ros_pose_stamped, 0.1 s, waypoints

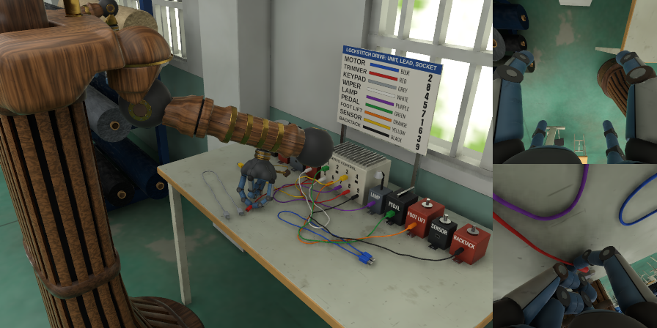R 490 -155 804, -39 -13 -91, -86 -30 42, 0, tips 0 33 125, 10 1 164, -1 -29 69, -10 1 164. L 399 650 1162, 0 0 -100, 67 -74 0, 195, tips 0 110 179, 110 0 179, 0 -110 179, -110 0 179. Base. Camera -351 -1149 1640, 57 69 -45, 77 -64 -2
right_pose: {position: {x: 0.4903, y: -0.1546, z: 0.8038}, orientation: {x: 0.796, y: -0.567, z: -0.125, w: 0.173}}
right_gripper: {position: 0.0000}
right_thumb: {thumb_x: 0.0000, thumb_y: 0.0329, thumb_z: 0.1245}
right_index: {index_x: 0.0097, index_y: 0.0008, index_z: 0.1643}
right_middle: {middle_x: -0.0007, middle_y: -0.0288, middle_z: 0.0685}
right_ring: {ring_x: -0.0097, ring_y: 0.0009, ring_z: 0.1643}
left_pose: {position: {x: 0.3992, y: 0.6499, z: 1.1618}, orientation: {x: 0.933, y: 0.360, z: 0.000, w: 0.002}}
left_gripper: {position: 0.1954}
left_thumb: {thumb_x: 0.0000, thumb_y: 0.1097, thumb_z: 0.1788}
left_index: {index_x: 0.1098, index_y: 0.0000, index_z: 0.1788}
left_middle: {middle_x: 0.0000, middle_y: -0.1097, middle_z: 0.1789}
left_ring: {ring_x: -0.1098, ring_y: 0.0000, ring_z: 0.1788}
base: {forward: 0.0000, left: 0.0000, turn_left: 0.000}

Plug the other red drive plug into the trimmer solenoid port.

right_pose: {position: {x: 0.4903, y: -0.1546, z: 0.8078}, orientation: {x: 0.795, y: -0.567, z: -0.123, w: 0.176}}
right_thumb: {thumb_x: 0.0000, thumb_y: 0.0335, thumb_z: 0.1230}
right_index: {index_x: -0.0044, index_y: -0.0012, index_z: 0.1523}
right_middle: {middle_x: 0.0006, middle_y: -0.0258, middle_z: 0.0591}
right_ring: {ring_x: 0.0037, ring_y: -0.0011, ring_z: 0.1531}
left_pose: {position: {x: 0.3996, y: 0.6496, z: 1.1620}, orientation: {x: 0.934, y: 0.358, z: -0.001, w: 0.002}}
base: {forward: 0.0003, left: -0.0001, turn_left: 0.001}
